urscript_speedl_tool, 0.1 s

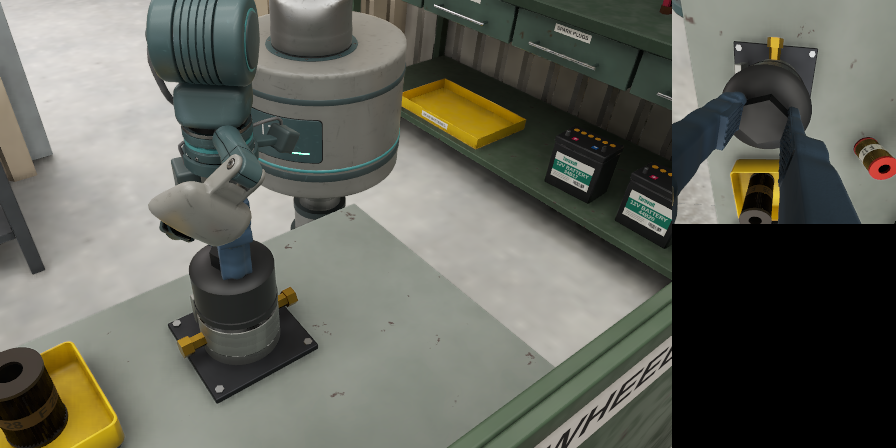R -106 423 460, -1 100 0, 40 0 -92, 38. Base. Camera 567, 1 62 78, 100 -1 0

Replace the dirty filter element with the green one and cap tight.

speedl(in_tool([-0.031, -0.008, 0.000, 0.01, 0.00, 1.89]), a=5)
rq_move(174)
set_base([0.000, 0.000, 0.00])
